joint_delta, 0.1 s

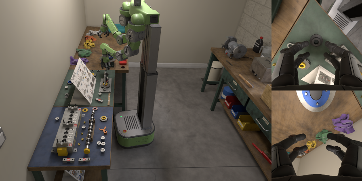R joints 61 -33 84 76 131 132 42, 282 -572 1129, 17 -33 -93, 88 47 0, 52, tips 19 -34 134, 18 34 133, -18 34 134, -18 -34 134. L joints -64 19 22 50 144 111 148, 294 -252 883, -1 0 -100, -50 87 1, 42, tips 19 29 147, 18 -29 147, -18 -29 147, -18 29 147. Torso joints 844. Base. Camera 482 1741 2023, -22 -78 -58, -97 23 5

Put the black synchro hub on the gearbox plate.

R500500500499500500500501t500500500i500500500m500500500r500501500 L502500493500508485505501t500500500i500499500m500500500r500500500 B500500500
